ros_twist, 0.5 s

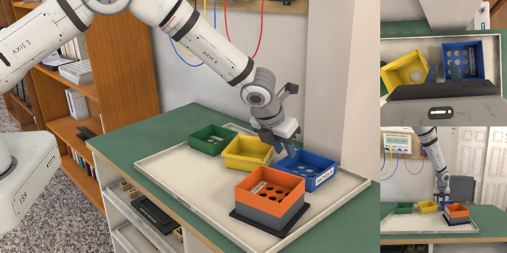R 765 165 67, 33 30 -90, 67 -74 1, 30. Camera 595 -684 537, -7 91 -41, 100 4 -9

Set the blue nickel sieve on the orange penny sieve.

twist: {linear: {x: 0.013, y: 0.012, z: -0.055}, angular: {x: 0.00, y: 0.00, z: 0.00}}
gripper: {position: 0.030}
